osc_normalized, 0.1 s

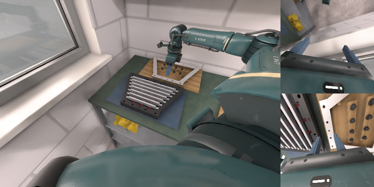R 435 -491 90, 1 1 -100, 49 -87 -1, 42. L 398 213 311, 0 0 -100, 0 100 0, 110. Base. Head -35 47. Camera 95 -46 472, 56 -39 -73, -57 -82 0

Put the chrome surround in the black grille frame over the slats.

[0.000, 0.000, 0.000, 0.000, 0.000, 0.000, 0.24, 0.000, 0.000, 0.000, 0.000, 0.000, 0.000, -1.00, 0.000, 0.000, 0.000, 0.000, 0.000]
